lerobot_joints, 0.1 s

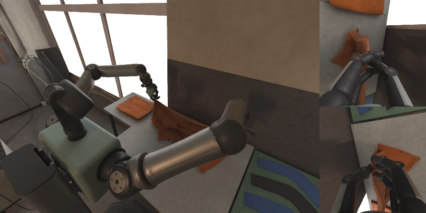R joints -40 136 22 83 -44 26 -50, 666 -466 254, 37 1 -93, -93 6 -36, 0, tips 0 -5 143, 23 5 144, 0 12 147, -23 6 145. L joints 117 23 -111 81 -70 5 -34, 708 138 279, 43 0 -90, 90 -6 43, 0, tips 0 -7 141, 23 15 138, 0 -19 152, -23 13 138. Torso joints 712. Base. Camera -70 -500 924, 64 50 -59, 59 -81 -4
{"right_j1.pos": -40.1, "right_j2.pos": 136.1, "right_j3.pos": 21.7, "right_j4.pos": 82.6, "right_j5.pos": -43.6, "right_j6.pos": 25.9, "right_j7.pos": -49.6, "right_grip.pos": 0, "right_thumb_x.pos": 0.0, "right_thumb_y.pos": -5.3, "right_thumb_z.pos": 142.8, "right_index_x.pos": 23.0, "right_index_y.pos": 4.6, "right_index_z.pos": 144.0, "right_middle_x.pos": 0.0, "right_middle_y.pos": 12.1, "right_middle_z.pos": 146.9, "right_ring_x.pos": -23.0, "right_ring_y.pos": 5.8, "right_ring_z.pos": 145.1, "left_j1.pos": 117.4, "left_j2.pos": 22.7, "left_j3.pos": -111.1, "left_j4.pos": 81.0, "left_j5.pos": -69.7, "left_j6.pos": 4.8, "left_j7.pos": -34.4, "left_grip.pos": 0, "left_thumb_x.pos": 0.0, "left_thumb_y.pos": -7.4, "left_thumb_z.pos": 141.1, "left_index_x.pos": 23.0, "left_index_y.pos": 15.4, "left_index_z.pos": 138.0, "left_middle_x.pos": 0.0, "left_middle_y.pos": -18.8, "left_middle_z.pos": 151.6, "left_ring_x.pos": -23.0, "left_ring_y.pos": 13.3, "left_ring_z.pos": 138.1, "t1.pos": 711.7, "forward.pos": 0.0, "left.pos": 0.0, "turn_left.pos": 0.0}

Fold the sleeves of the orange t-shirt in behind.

{"right_j1.pos": -38.8, "right_j2.pos": 134.6, "right_j3.pos": 21.2, "right_j4.pos": 85.2, "right_j5.pos": -43.5, "right_j6.pos": 23.9, "right_j7.pos": -49.4, "right_grip.pos": 0, "right_thumb_x.pos": 0.0, "right_thumb_y.pos": -0.6, "right_thumb_z.pos": 140.6, "right_index_x.pos": 23.0, "right_index_y.pos": 4.6, "right_index_z.pos": 144.0, "right_middle_x.pos": 0.0, "right_middle_y.pos": 4.5, "right_middle_z.pos": 144.2, "right_ring_x.pos": -23.0, "right_ring_y.pos": 4.9, "right_ring_z.pos": 144.5, "left_j1.pos": 117.3, "left_j2.pos": 23.7, "left_j3.pos": -110.9, "left_j4.pos": 83.3, "left_j5.pos": -69.8, "left_j6.pos": 3.8, "left_j7.pos": -33.2, "left_grip.pos": 0, "left_thumb_x.pos": 0.0, "left_thumb_y.pos": -26.3, "left_thumb_z.pos": 124.4, "left_index_x.pos": 23.0, "left_index_y.pos": 15.1, "left_index_z.pos": 138.0, "left_middle_x.pos": 0.0, "left_middle_y.pos": 16.9, "left_middle_z.pos": 135.7, "left_ring_x.pos": -23.0, "left_ring_y.pos": 13.0, "left_ring_z.pos": 137.9, "t1.pos": 711.7, "forward.pos": 0.0, "left.pos": 0.0, "turn_left.pos": 0.0}
